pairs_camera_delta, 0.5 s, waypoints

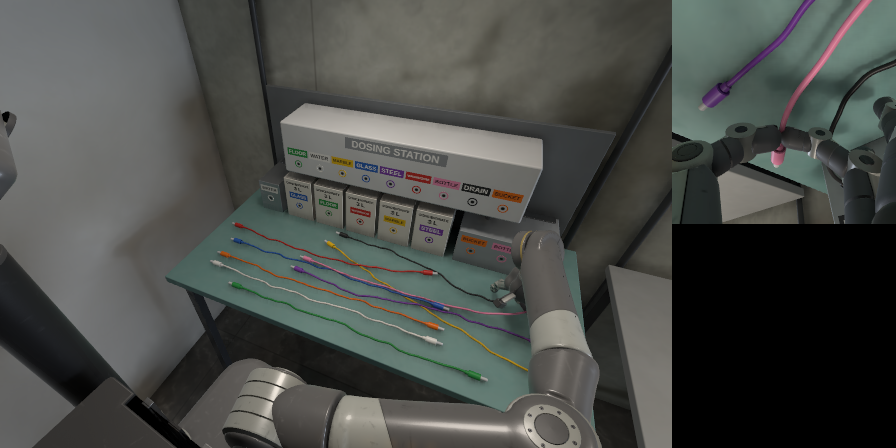R 512 231 918, 32 62 71, -32 -64 70, 0, tips 0 -15 159, 30 97 175, 0 7 161, -30 94 176. Base. Camera 1648, -2 -76 -65

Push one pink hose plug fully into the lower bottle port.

position x=-16 y=-29 z=-16 rotation rx=+0.2 ry=-10.7 rz=-9.5 thumb thumb_x=+0 thumb_y=+13 thumb_z=-8 index index_x=+0 index_y=-3 index_z=+1 middle middle_x=+0 middle_y=-21 middle_z=-14 ring ring_x=+0 ring_y=+0 ring_z=+0 | base forward=+0 left=+0 turn_left=+0.0
